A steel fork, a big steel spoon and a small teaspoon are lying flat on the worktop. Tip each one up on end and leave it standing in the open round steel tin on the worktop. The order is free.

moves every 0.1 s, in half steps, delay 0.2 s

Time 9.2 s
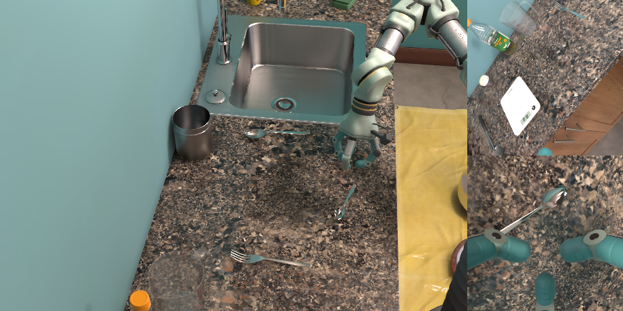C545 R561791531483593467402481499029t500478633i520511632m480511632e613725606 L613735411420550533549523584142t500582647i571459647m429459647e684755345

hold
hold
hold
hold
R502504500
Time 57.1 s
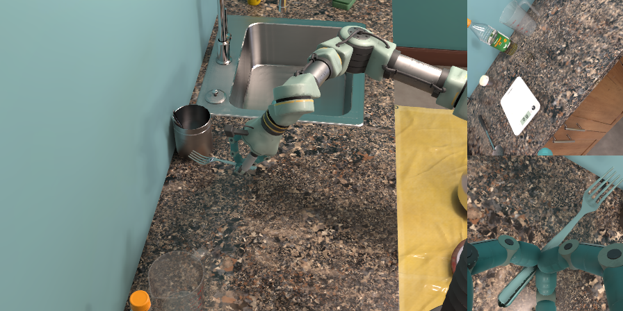C545 R491765513449586507527509596001t500487633i503500630m492505632e564729565 L613735412420550533549523584142t500582647i571459647m429459647e684755345

R439462609432596531500
R441466611428594532500
R443468611424592531500
R445472612420590531500m517490485
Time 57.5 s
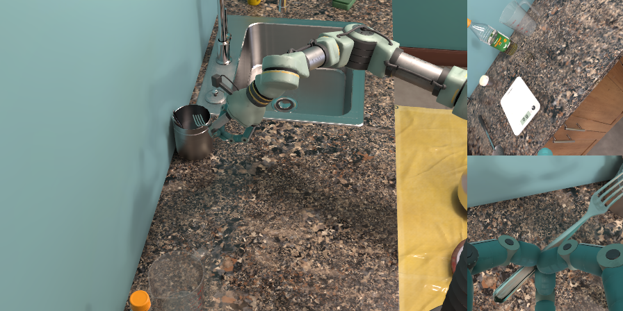C545 R479757530439579508567545559001t500487633i502500629m491505632e567732572 L613735412420550533549523584142t500582647i571459647m429459647e684755345

R449476612418588532500
R452480613416586532500
R454484615412584533500
R457488619410582533500
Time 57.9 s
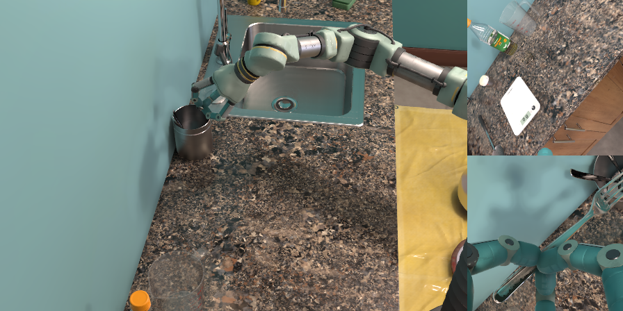C545 R470752548431572508572569497001t500487633i502500629m492505632e570735576 L613735412420550533549523584142t500582647i571459647m429459647e684755345

R459494624410578533500t500516488i487494489m518489485
R464500625412572531500
R473504620420562529500
R481508608431552523500t500513490i488494489
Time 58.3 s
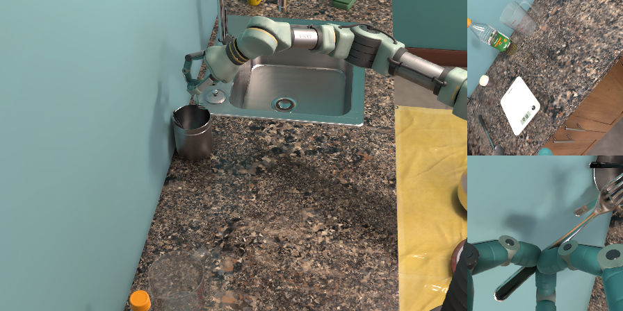C545 R461750567423563509544563436000t500488633i502500629m492506632e572738580 L613735412420550533549523584142t500582647i571459647m429459647e685755345

R492510584450536518500t500511493i490495492m513489489
R499510559467522511500t500508495i494497495m510491492
R503506532485512507500t500505497i497499498m507493495
Rt500504497i498500499m505494496
